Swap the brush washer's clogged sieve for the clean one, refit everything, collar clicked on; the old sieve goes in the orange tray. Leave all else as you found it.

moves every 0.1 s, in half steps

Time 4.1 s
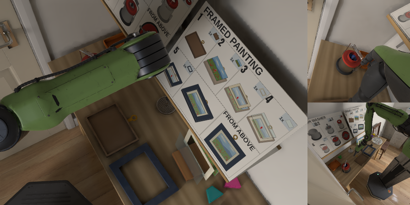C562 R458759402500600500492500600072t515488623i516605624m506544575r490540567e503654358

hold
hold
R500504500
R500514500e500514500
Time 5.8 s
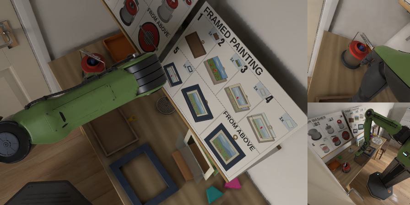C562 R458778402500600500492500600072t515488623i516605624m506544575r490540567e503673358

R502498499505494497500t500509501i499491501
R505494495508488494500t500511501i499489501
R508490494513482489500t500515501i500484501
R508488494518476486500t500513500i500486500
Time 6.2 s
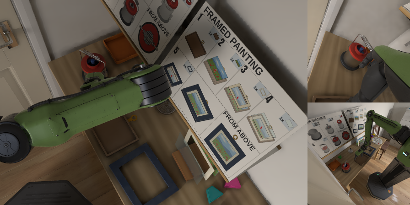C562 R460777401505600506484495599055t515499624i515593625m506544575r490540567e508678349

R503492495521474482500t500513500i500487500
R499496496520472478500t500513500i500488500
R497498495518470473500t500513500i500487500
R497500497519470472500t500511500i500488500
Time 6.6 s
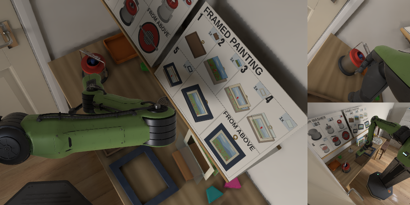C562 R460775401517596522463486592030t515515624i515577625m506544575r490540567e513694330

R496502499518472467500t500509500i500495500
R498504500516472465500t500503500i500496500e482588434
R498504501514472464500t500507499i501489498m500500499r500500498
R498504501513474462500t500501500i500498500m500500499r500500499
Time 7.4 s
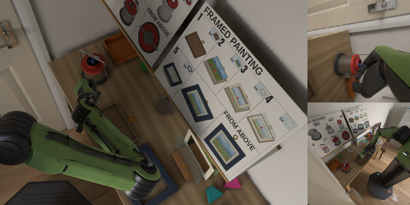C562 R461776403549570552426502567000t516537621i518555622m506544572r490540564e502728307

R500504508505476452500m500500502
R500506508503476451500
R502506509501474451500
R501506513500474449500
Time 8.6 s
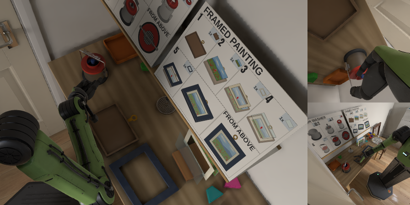C562 R460778414552513584445581521016t515524624i515568626m506544574r490540566e469761304

R478504542485466451500
R477504546484466453500
R472504549484464455500
R470502550485464460500
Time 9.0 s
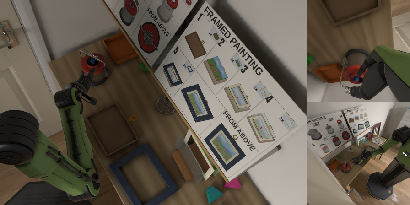C562 R454779423534508594474597501016t515524624i515568626m506544574r490540566e457768313

R474498541489472469500
R481496530492480480500
R488498516496490489500
hold
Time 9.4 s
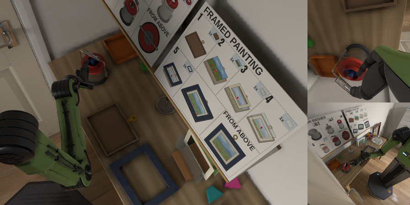C562 R449779431517510598495599491016t515524624i515568626m506544574r490540566e451770320

R500500500500500500500
R500500498
R500500502
R503502515
R507502530500502500500
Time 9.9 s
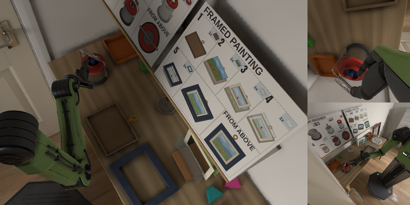C562 R449779433517510598495599491016t515524624i515568626m506544574r490540566e451770322

R509504539500504500500
R509502541
R507502539500502500500
R507502532500502500500
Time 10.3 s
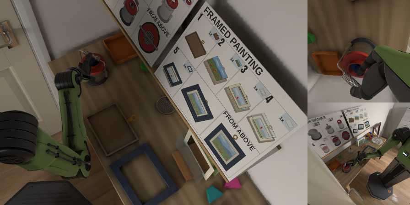C562 R451779441519510598495599491016t515524624i515568626m506544574r490540566e450770329

R506502520
hold
R500500500
Rt500505500i500495500
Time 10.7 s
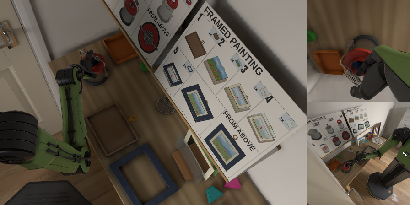C562 R451780444520510598495599491016t515525624i515568626m506544574r490540566e450769332

Rt500506500i500494500
Ri500494500
Rt500505500i501494500
Rt500504500i501494500
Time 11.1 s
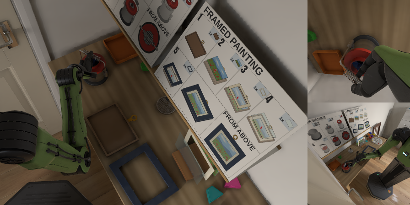C562 R451780444520510598495599491007t515530625i515562626m506544574r490540566e450769332

Rt500505500
Rt500503499i500495498
Rt501507498i501491497m500500498r500500498
Rt501512496i502487495m500500497r500500497
Ri502488496
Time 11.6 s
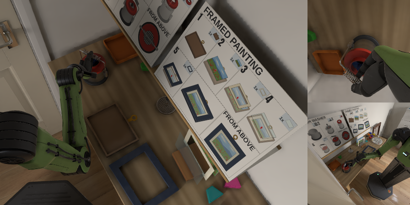C562 R451780444520510598495599491005t515532625i516560626m506544573r490540565e450769332

Rt501513496i502487496m500500497r500500497
Rm500500497r500500497
Rm500500497
Rm500500497r500500497
hold
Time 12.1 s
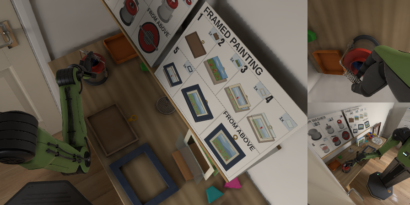C562 R451780444520510598495599491005t515532624i516560626m506544568r490541560e450769332

R500498500m500500497r500501497
R500484500500502500500
R500466500m500500497r500501498
R500454502500504500500
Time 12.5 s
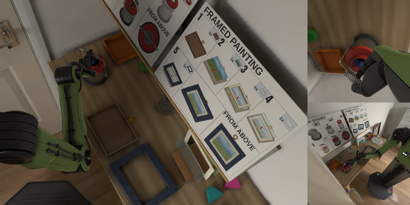C562 R451775443521510597495599491005t515532624i516560626m506544565r490542557e450769333

R500452502m500500497r500501498
R500456500501504502500
R504462499503508505500
R512472494506514510500
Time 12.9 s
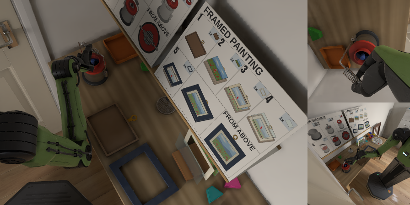C562 R452767443524510597493599492004t515533624i515560626m506544563r490542556e450768337

R519482490510518517500
R524490487512524521500
R528492486513526524500
R530494486513528524500
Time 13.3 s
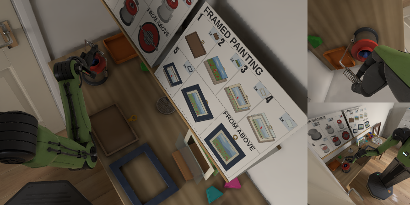C562 R458764441541506591476597504004t515533624i515560626m506544563r490542556e455767335

R532496485513528524500
R532498485511528523500
R532500485511528523500
R532502485513528526500
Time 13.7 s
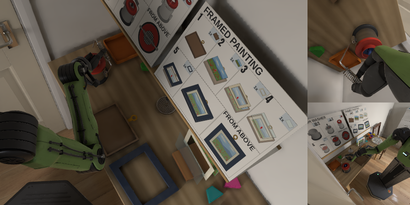C562 R465764437557508582461590518004t515533624i515560626m506544563r490542556e462765333

R532506485513528526500
R532508485511526525500
R532510485511526523500
R532512487511526525500
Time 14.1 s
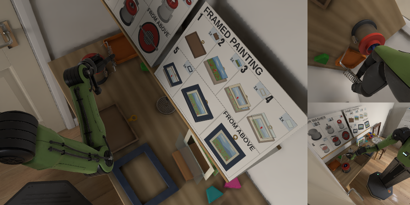C562 R472766434569513572452582532004t515533624i515560626m506544563r490542556e469762330

R532514487511528525500
R529516488509528525500
R527518488509528525500
R525520489511526525500
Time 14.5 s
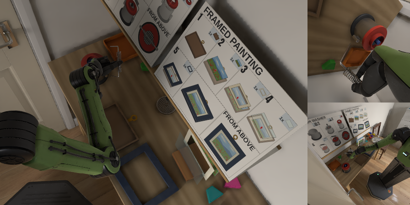C562 R479769431579522557446569548004t515533624i515560626m506544563r490542556e474759328

R523520491511526525500
R523522491510528527500
R520524492510528527500
R518524494509526525500
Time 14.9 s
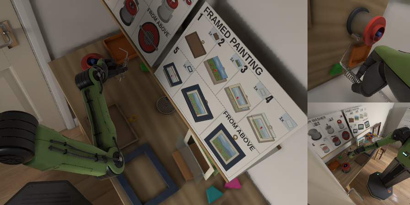C562 R484775429584534543445554564004t515533624i515560626m506544563r490542556e477757327

R518524494509526525500
R516524493511526525500
R515526495511526525500
R513526495511528525500
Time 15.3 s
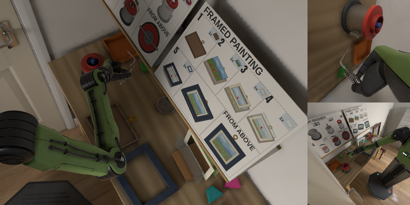C562 R488781427583547530450539577004t515533624i515560626m506544563r490542556e479756326

R513526497511528525500
R513526499511528525500
R511526498511528525500
R509526498511526525500
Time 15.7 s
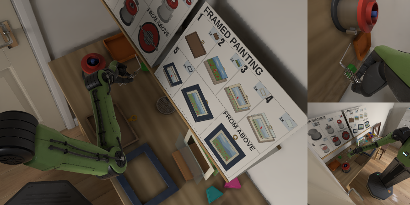C562 R490788426577562515463523590004t515533624i515560626m506544563r490542556e479756327

R509526498511526523500
R511528498511528523500
R509528498511528525500
R507528497511528523500
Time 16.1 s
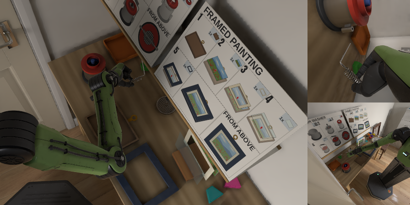C562 R492794425567574506480510597004t515533624i515560626m506544563r490542556e479756327

R507526497511528523500
R506526499511528523500
R506528499511528523500
R506526501511528523500
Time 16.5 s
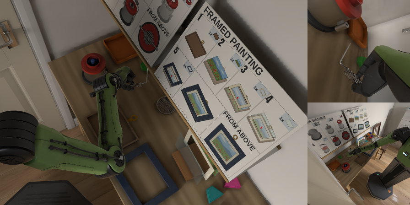C562 R493801424553585499500501600004t515533624i515560626m506544563r490542556e478757328

R506526499509530523500
R504528499509530523500
R504528499512528521500
R504528499510526519500
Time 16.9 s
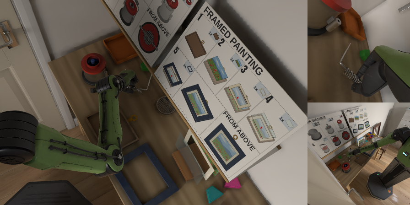C562 R494807424538592496522495597004t515533624i515560626m506544563r490542556e477757329

R504528499509524516500
R504526499506516512500
R502522500504506507500t501508498i502490497m500501500
R500512500t500503499i500496499m500501500
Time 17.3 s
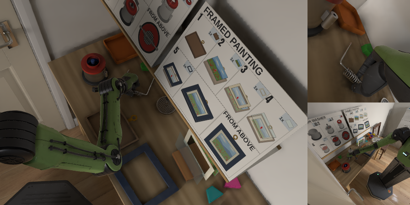C562 R494812424530595497531493595005t515532624i516560626m506545563r490542556e475758330

Rt500499500i500501500m500499500
Rt500498500i500502500m500499500
R500500500t500497500i500503500
Rt500495500i499504500
Rt500493500i499506499m500498503r500499504
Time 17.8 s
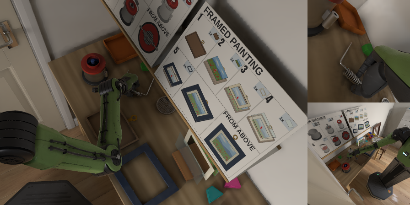C562 R494812424531595497531493595009t515530624i515564626m507544563r490542556e475758329

Rt500493500i499504499m500499507r500499505
Ri500502499m500500506r500500507
R500494500500502500500t501491500i500505500m500500504r500499506
R500480500t501482500i500513500m500500502r500499505
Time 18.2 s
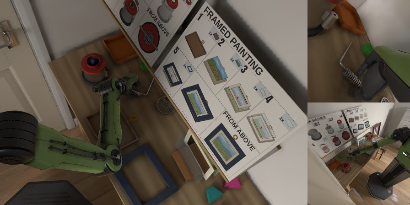C562 R494812424531595496532493595021t515521624i515570625m507543569r490541564e475758329

R498468501499500496500t501478500i500520500m500500502
R491468502499492494500t500486500m500501505
R485468505498482489500t500495500
R477466509499474487500
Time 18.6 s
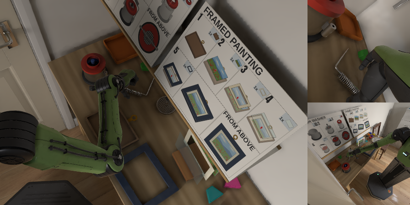C562 R492805425535594498526493596047t515504624i515588625m507543573r490541565e477757329

R468462515499470485500
R461464518500468484500
R457464519500468484500
R452464520500468484500
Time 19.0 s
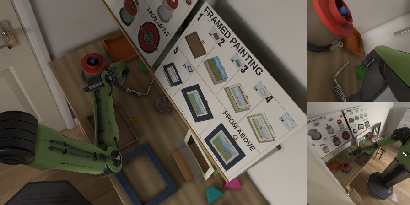C562 R484796429547588508499491600046t515504624i515588625m507544574r490541565e475758329

R448464523502468484500
R445466524502468484500
R443466526502470484500
R440466527502470484500
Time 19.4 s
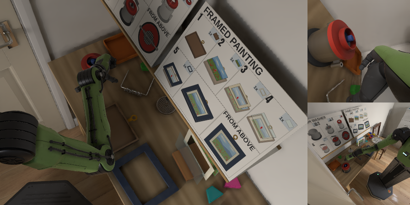C562 R473788435553582521475492596046t515504624i515588625m507544574r490541565e470762331

R436468526504470484500r500500501
R434470530504468484500
R431474531502470484500
R431482531500472484500
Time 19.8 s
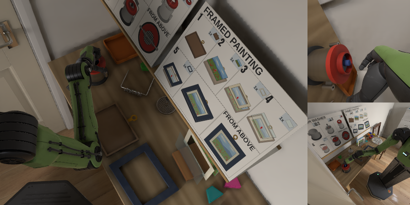C562 R461783441556576533456494589046t515504624i515588625m507544574r490541566e459766335

R440492527499476487500
R459506519496482491500
R475512511496490493500
R489508504
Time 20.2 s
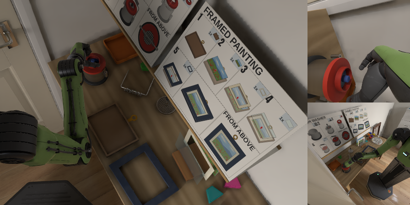C562 R451783445557572539443500582046t515504624i515588625m507544574r490541566e450768339

R496504501
R498502500500500500500
hold
R500506500
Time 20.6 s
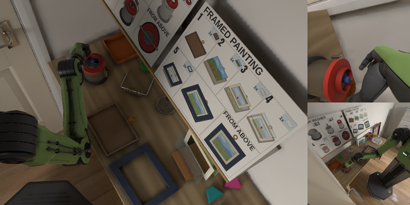C562 R451783445557572540443500582046t515504624i515588625m507544574r490541566e449768339

R500518500
R500530498500498500500
R500532498
R500526498
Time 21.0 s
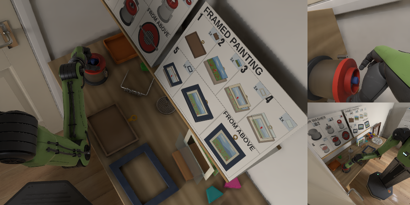C562 R451789445557572540442500582046t515504624i515588625m507544574r490541566e449768338

R498512500
hold
R498500500500500500500
Rt499505500i500494500
R500500500
